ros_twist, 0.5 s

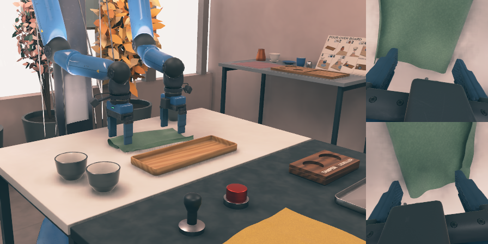R 485 -124 873, 0 0 -100, 100 -1 0, 90. L 492 102 873, 0 0 -100, -100 2 0, 94. Base. Camera 1643 -837 1316, -73 63 -27, 65 76 2

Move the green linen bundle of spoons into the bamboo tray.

right_twist: {linear: {x: 0.000, y: 0.000, z: -0.039}, angular: {x: 0.00, y: 0.00, z: 0.00}}
right_gripper: {position: 0.090}
left_twist: {linear: {x: -0.001, y: -0.001, z: -0.038}, angular: {x: 0.00, y: 0.01, z: 0.00}}
left_gripper: {position: 0.094}
cmd_vel: {linear: {x: 0.000, y: 0.000}, angular: {z: 0.000}}
